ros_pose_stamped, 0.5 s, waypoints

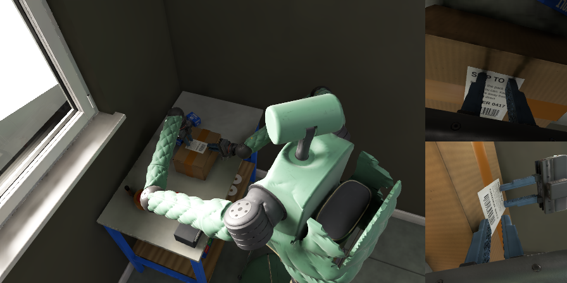R 655 -155 151, 91 30 -29, 27 8 96, 16. L 779 -114 139, -25 -8 -97, 33 -94 0, 28. Base. Camera -194 613 1597, 46 -43 -77, -74 -67 -7
right_pose: {position: {x: 0.6549, y: -0.1554, z: 0.1508}, orientation: {x: 0.474, y: 0.647, z: 0.486, w: 0.348}}
right_gripper: {position: 0.0160}
left_pose: {position: {x: 0.7793, y: -0.1139, z: 0.1392}, orientation: {x: 0.978, y: 0.165, z: -0.129, w: 0.021}}
left_gripper: {position: 0.0279}
base: {forward: 0.0000, left: 0.0000, turn_left: 0.000}

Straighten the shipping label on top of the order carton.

right_pose: {position: {x: 0.6508, y: -0.1551, z: 0.1433}, orientation: {x: 0.497, y: 0.681, z: 0.436, w: 0.315}}
left_pose: {position: {x: 0.7788, y: -0.1135, z: 0.1354}, orientation: {x: 0.978, y: 0.166, z: -0.129, w: 0.020}}
